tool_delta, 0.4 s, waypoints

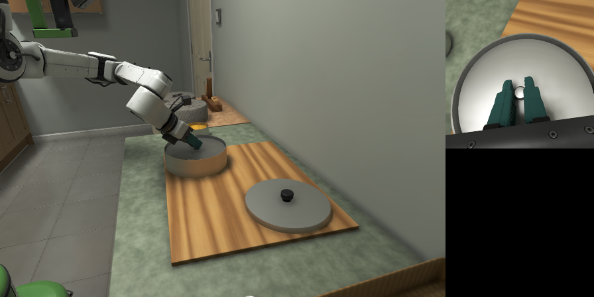R -98 344 802, 53 71 47, 67 0 -74, 16. Base. Camera 429, -1 41 91, 100 2 0

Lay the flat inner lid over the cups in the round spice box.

R494500505499500501513 B500500500
